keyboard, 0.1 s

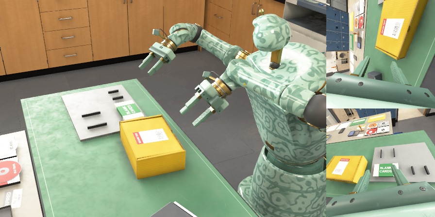R -66 617 1399, -67 58 -47, -57 0 82, 60. L 91 621 1026, -72 65 -23, 62 76 19, 60. Base. Camera 1582, 0 50 87, 100 0 0

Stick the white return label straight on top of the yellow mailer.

esc
